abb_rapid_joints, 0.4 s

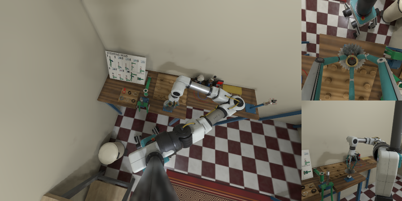R joints 58 90 -48 134 -87 93 -168, 312 -318 899, 0 0 -100, 84 54 0, 41, tips 0 -26 200, 24 13 200, -23 13 200. Torso joints 284. Base. Camera 106 -33 1782, 33 -14 -93, -41 -91 0
MoveAbsJ [57.6,89.5,-48.3,134.1,-87.4,93.2,-168.1], vmax, fine, tool0;
g_MoveTo 40.6;
Set_thumb [0.0,-26.3,199.7];
Set_index [23.9,13.1,200.4];
Set_middle [-22.8,13.4,200.1];
Set_torso [283.6];
Set_base [0.0,0.0,0.0];

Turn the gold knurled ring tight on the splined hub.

MoveAbsJ [57.2,89.5,-47.7,134.3,-87.6,93.2,-139.2], vmax, fine, tool0;
g_MoveTo 21.9;
Set_thumb [0.0,-9.0,194.4];
Set_index [0.3,-0.3,192.0];
Set_middle [-1.2,0.1,192.7];
Set_base [0.0,0.1,0.0];
